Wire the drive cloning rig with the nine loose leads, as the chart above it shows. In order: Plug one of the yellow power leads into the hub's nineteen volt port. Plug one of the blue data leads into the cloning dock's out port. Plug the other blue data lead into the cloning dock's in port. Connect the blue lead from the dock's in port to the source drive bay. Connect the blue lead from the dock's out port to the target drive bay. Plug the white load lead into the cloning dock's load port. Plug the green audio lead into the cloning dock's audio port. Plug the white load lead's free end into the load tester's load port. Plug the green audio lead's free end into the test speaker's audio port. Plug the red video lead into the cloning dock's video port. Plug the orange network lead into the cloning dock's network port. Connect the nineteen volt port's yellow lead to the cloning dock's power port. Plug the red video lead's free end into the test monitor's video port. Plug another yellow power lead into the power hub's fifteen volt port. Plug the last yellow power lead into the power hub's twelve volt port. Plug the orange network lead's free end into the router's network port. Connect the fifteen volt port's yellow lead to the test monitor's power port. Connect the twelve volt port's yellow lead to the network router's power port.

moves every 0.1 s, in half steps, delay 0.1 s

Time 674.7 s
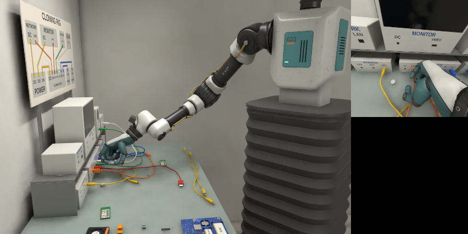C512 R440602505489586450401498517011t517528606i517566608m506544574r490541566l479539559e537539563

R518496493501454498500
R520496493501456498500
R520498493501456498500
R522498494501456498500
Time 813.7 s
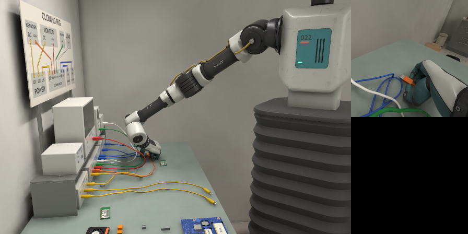C512 R469618572475586544587500550005t518531606i518561608m506543574r490540566l479539559e517526538

Rt500503498i501495497m500500498r500500498l500500498
Rt501507496i502492495m500500497r500500497
Rt501507498i501494497m500500497l501500497
Rt500504499i500495498m500500497r500500497
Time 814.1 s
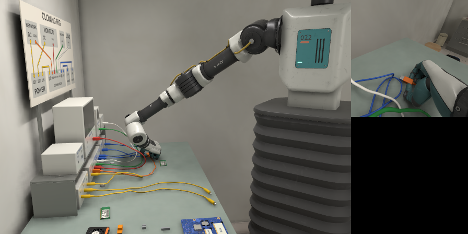C512 R469618572475586544587500550003t518533605i519559607m506543572r490540564l479540558e517526538

Rt500502500i500496499m500500497r500500497l501500498
Rt500503499m500500497l500500498
Rt501504499i501494498m500500497r500500497l500500498
Rt501505498i501493497m500500497l500500498
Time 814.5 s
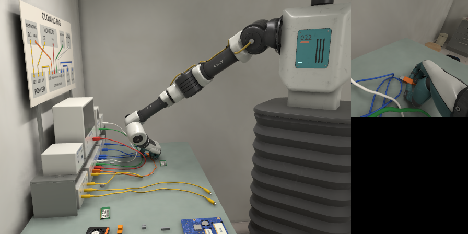C512 R469618572475586544587500550003t517533606i518560608m506543568r490540561l479540555e517526538

Rt501506497m500500497r500501497l500501498
Rt501507497i502492496m500500497l500501498
R501492498t502512494i503487493m500501498
R501482498t502518490i504482489r500501499l500501499
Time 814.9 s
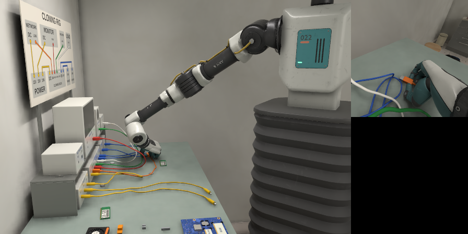C512 R469618572475586544587500550003t518533606i519559608m506543565r490540558l478541552e517526538

R503470497502500501500t502516491i501484489m500501499l500501499
R507462494t502513494i500486492m500501498r500501498l500501499
R514452488504500502500t502509496i500490494l500501499
R521440481503502503500i502490494r500501499
